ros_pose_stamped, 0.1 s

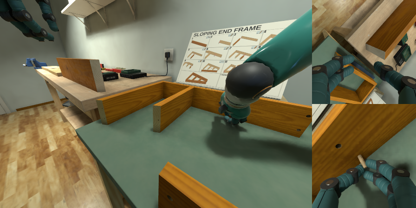R 547 -282 27, 59 -42 -69, -80 -34 -49, 0, tips 0 -7 145, 12 11 147, -12 5 146. L 515 274 295, 53 1 -85, 85 10 52, 35, tips 0 27 145, 12 -26 146, -12 -26 147. Base. Head 0 25. Camera 198 0 234, 91 0 -42, 0 -100 0
right_pose: {position: {x: 0.5474, y: -0.2817, z: 0.0267}, orientation: {x: -0.717, y: 0.574, z: -0.395, w: 0.024}}
right_gripper: {position: 0.0000}
right_thumb: {thumb_x: 0.0000, thumb_y: -0.0069, thumb_z: 0.1454}
right_index: {index_x: 0.0115, index_y: 0.0109, index_z: 0.1465}
right_middle: {middle_x: -0.0115, middle_y: 0.0053, middle_z: 0.1459}
left_pose: {position: {x: 0.5155, y: 0.2742, z: 0.2948}, orientation: {x: 0.644, y: 0.714, z: 0.187, w: 0.198}}
left_gripper: {position: 0.0353}
left_thumb: {thumb_x: 0.0000, thumb_y: 0.0265, thumb_z: 0.1455}
left_index: {index_x: 0.0115, index_y: -0.0259, index_z: 0.1465}
left_middle: {middle_x: -0.0115, middle_y: -0.0259, middle_z: 0.1465}
base: {forward: 0.0000, left: 0.0000, turn_left: 0.000}
head: {pan: 0.000, tilt: 0.435}

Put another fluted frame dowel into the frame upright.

right_pose: {position: {x: 0.5489, y: -0.2831, z: 0.0272}, orientation: {x: -0.717, y: 0.574, z: -0.395, w: 0.024}}
right_thumb: {thumb_x: 0.0000, thumb_y: -0.0046, thumb_z: 0.1445}
right_index: {index_x: 0.0115, index_y: 0.0071, index_z: 0.1447}
right_middle: {middle_x: -0.0115, middle_y: 0.0059, middle_z: 0.1460}
left_pose: {position: {x: 0.5156, y: 0.2741, z: 0.2947}, orientation: {x: 0.644, y: 0.714, z: 0.187, w: 0.198}}
left_thumb: {thumb_x: 0.0000, thumb_y: 0.0261, thumb_z: 0.1448}
left_index: {index_x: 0.0115, index_y: -0.0267, index_z: 0.1464}
left_middle: {middle_x: -0.0115, middle_y: -0.0260, middle_z: 0.1465}
base: {forward: 0.0001, left: 0.0000, turn_left: 0.000}
